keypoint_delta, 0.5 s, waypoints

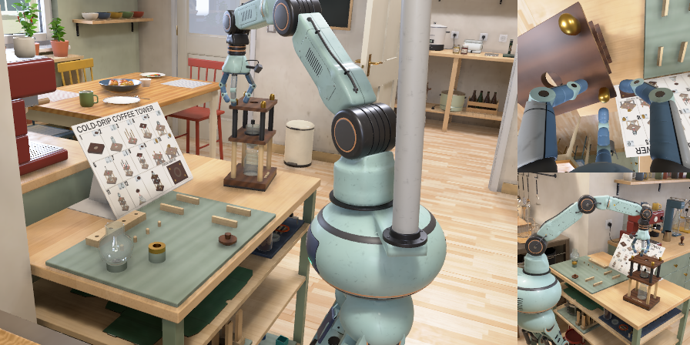R -62 351 1722, 1 100 0, -91 1 -41, 54, tips 0 -35 146, 30 18 146, -30 17 146. Base. Camera 657, 1 33 94, 100 -4 0

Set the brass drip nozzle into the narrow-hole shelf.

R496482485504501503497501497t500499501i502501501m498502501
